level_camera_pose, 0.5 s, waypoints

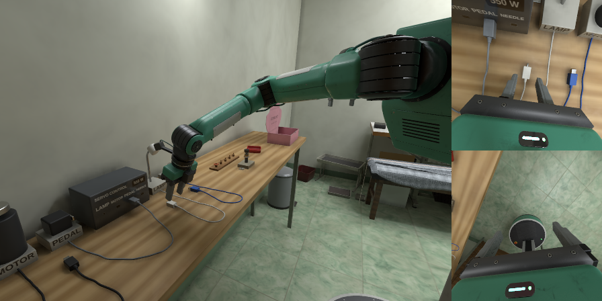R 550 107 1075, 0 100 0, 97 0 25, 110. L -169 363 661, -28 94 18, 53 0 85, 40. Base. Camera 1216, 0 30 95, 100 0 0
R638527519500600500597500525110 L458591415472594518553500585040 B500500500

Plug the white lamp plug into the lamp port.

R637527519 L455599417471594519554500584040
